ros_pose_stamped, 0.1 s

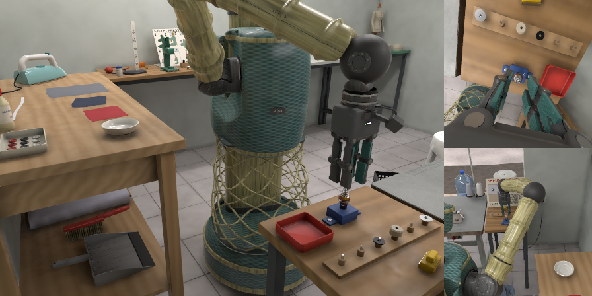R 790 -35 107, 0 0 -100, 34 -94 0, 30. Base. Camera 1362 -383 420, -92 13 -38, 15 99 -1
pose: {position: {x: 0.7903, y: -0.0352, z: 0.1073}, orientation: {x: -0.985, y: -0.172, z: -0.002, w: 0.000}}
gripper: {position: 0.0298}
base: {forward: 0.0000, left: 0.0000, turn_left: 0.000}

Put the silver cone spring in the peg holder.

pose: {position: {x: 0.7899, y: -0.0358, z: 0.1048}, orientation: {x: -0.985, y: -0.173, z: 0.000, w: 0.000}}
base: {forward: -0.0001, left: 0.0000, turn_left: 0.000}
